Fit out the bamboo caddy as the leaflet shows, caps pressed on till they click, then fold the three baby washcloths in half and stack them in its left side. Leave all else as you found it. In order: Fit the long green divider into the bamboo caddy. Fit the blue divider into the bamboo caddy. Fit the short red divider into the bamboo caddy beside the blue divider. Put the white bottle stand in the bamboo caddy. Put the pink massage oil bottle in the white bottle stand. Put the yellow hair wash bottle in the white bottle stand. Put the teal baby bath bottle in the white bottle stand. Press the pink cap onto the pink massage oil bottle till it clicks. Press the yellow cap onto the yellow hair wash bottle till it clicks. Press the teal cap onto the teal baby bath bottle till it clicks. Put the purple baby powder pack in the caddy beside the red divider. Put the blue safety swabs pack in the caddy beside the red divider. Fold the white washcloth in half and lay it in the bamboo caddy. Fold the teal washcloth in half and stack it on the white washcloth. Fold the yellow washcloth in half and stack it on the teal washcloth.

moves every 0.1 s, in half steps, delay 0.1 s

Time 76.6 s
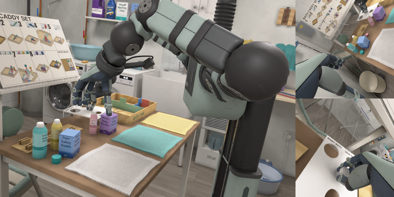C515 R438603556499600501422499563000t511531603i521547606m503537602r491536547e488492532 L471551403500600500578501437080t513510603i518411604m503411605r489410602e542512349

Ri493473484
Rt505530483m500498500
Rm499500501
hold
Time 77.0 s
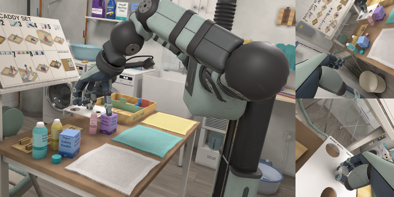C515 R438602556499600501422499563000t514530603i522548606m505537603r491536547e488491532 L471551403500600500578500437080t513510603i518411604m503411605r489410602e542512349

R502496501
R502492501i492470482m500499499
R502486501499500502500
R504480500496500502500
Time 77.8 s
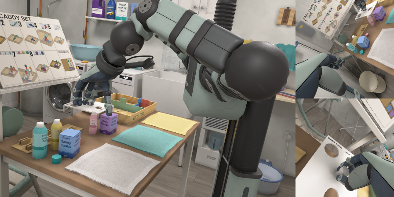C515 R439596556496600499421498562000t512531603i521548606m504538602r491536547e491487534 L471551403500600500578500437080t513510603i518411604m503411605r489410602e542512349

R506466501496496502500
R507468504497496505500i492471483
R509470508497498505500
R517480519m500500501
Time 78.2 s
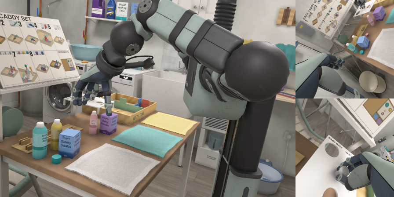C515 R439589556494600496420497560000t513531603i522548606m505538603r491536547e496481536 L471551403500600500578501437080t513510603i518411604m503411605r489410602e542512349

R523488532
R526494539
R527496541
R529498545t506530484i491470482m500499500
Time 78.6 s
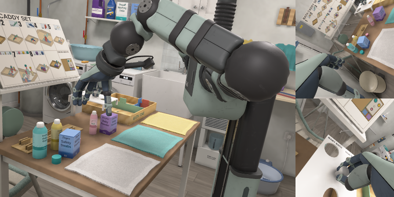C515 R444586563493600496420497560000t513531603i522548606m505538603r491536547e499478540 L471551403500600500578500437080t513510603i518411604m503411605r489410602e542512349

R531498553
R531500562
R531500569
R531500574
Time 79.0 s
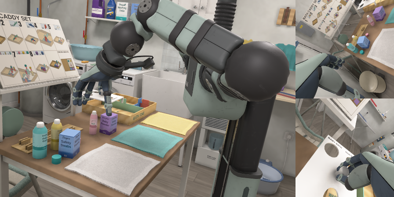C515 R450587574493600496420497560000t513531603i522548606m504538603r491536547e503477549 L471551403500600500578501437080t513510603i518411604m503411605r489410602e542512349

R531502574
R531502574
R530500571
R530500571
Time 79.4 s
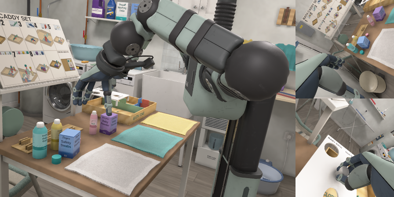C515 R456587591493600495420497560000t513531603i522548606m504538603r491536547e509478561 L471551403500600500578500437080t513510603i518411604m503411605r489410602e542512349

R532500572
R532500572
R530500571
R530500571
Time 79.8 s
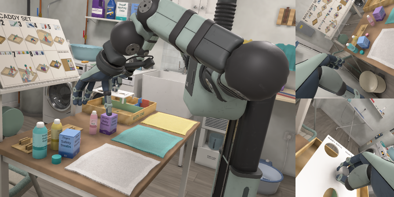C515 R462588606493600495420497560000t513531603i522548606m504538603r491536547e514480570 L471551403500600500578500437080t513510603i518411604m503411605r489410602e542512349

R530500571
R530500571
R530500571
R529502566
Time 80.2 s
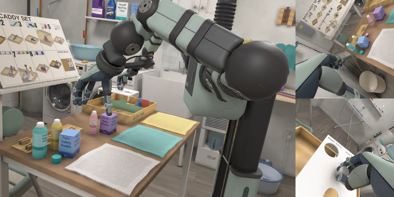C515 R468588622493600495420497560000t513531603i522548606m504538603r491536547e519485578 L471551403500600500578500437080t513510603i518411604m503411605r489410602e542512349

R525502559
R521502547
R515504537
R511504528
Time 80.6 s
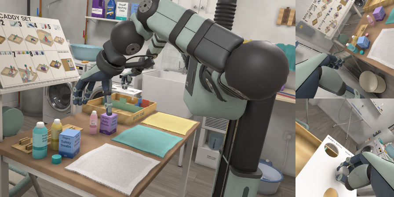C515 R473589634493600495420497560000t513531603i522548606m504538603r491536547e523490584 L471551403500600500578500437080t513510603i518411604m503411605r489410602e542512349

R511502525
R511502521
R510502515
R505498508
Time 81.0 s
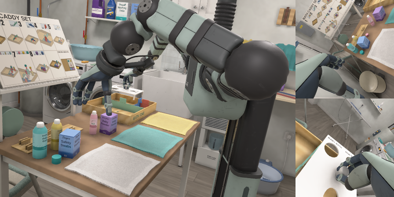C515 R475591640493600495420497560000t513531603i522548606m504538603r491536547e524493587 L471551403500600500578500437080t513510603i518411604m503411605r489410602e542512349

hold
hold
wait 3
R502496497
hold
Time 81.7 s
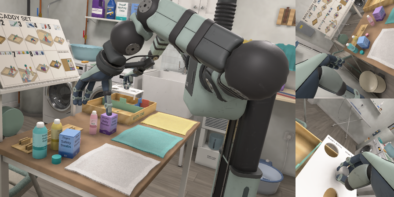C515 R475590640493600495420497560000t513531603i522548606m504538603r491536547e525494587 L471551403500600500578500437080t513510603i518411604m503411605r489410602e542512349

hold
hold
R501500498500502500500
hold
R502502497501504498500
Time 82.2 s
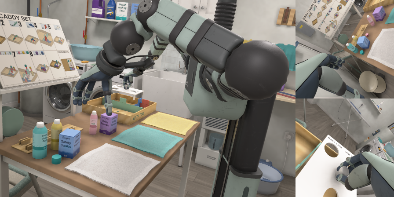C515 R475591640493600495421497561000t513531603i522548606m504538603r491536547e525494587 L471551403500600500578500437080t513510603i518411604m503411605r489410602e542512349

R502504497501504498500
R502504497501506498500t507530483
R501504498500506500500
R501504498500506500500
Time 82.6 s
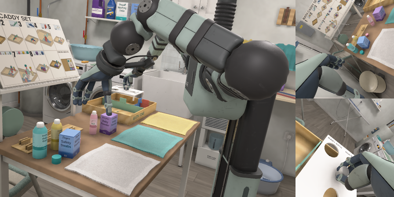C515 R475592640494600496423498563000t513531603i522548606m504538603r491536547e524494586 L471551403500600500578500437080t513510603i518411604m503411605r489410602e542512349

R501506498501506498500
R502508497
R501510498
R503512499
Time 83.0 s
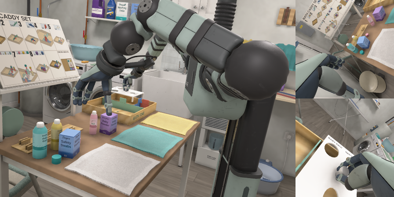C515 R475594639495600497425498566000t513531603i522548606m504538603r491536547e522494586 L471551403500600500578500437080t513510603i518411604m503411605r489410602e542512349

R503510499
R503508499
R501504498
R502502497
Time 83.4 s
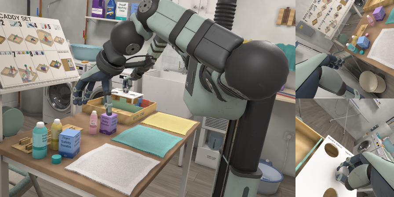C515 R475597640495600497425498566000t513531603i522548606m504538603r491536547e522496587 L471551403500600500578500437080t513510603i518411604m503411605r489410602e542512349

hold
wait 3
R503500499
R503504499
R501506498
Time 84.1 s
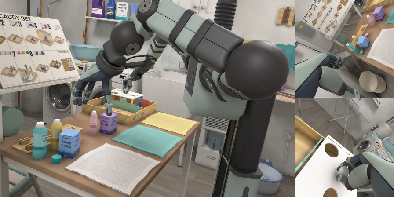C515 R475597639495600497425498566000t513531603i522548606m504538603r491536547e522497587 L471551403500600500578500437080t513510603i518411604m503411605r489410602e542512349

R501506498
R503506499
R503508499
R501508498
